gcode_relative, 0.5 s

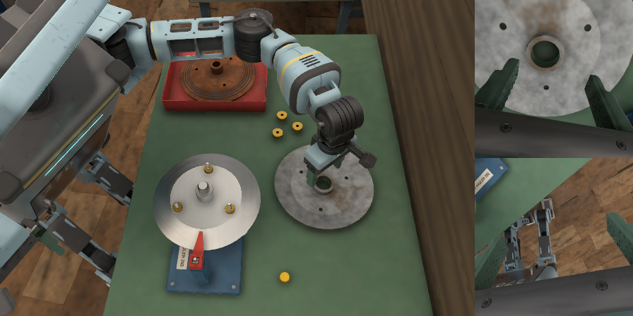R 354 -247 355, 0 0 -100, 0 -100 0, 110. L 622 280 89, -1 0 -100, -40 -92 0, 74. Base. Camera 712 -210 882, -31 45 -84, 87 49 -6

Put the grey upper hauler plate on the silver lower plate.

T2 G91 G1 X3.5 Y9.5 Z-44.9 A-0.1 B0.1 C4.6 S74.2
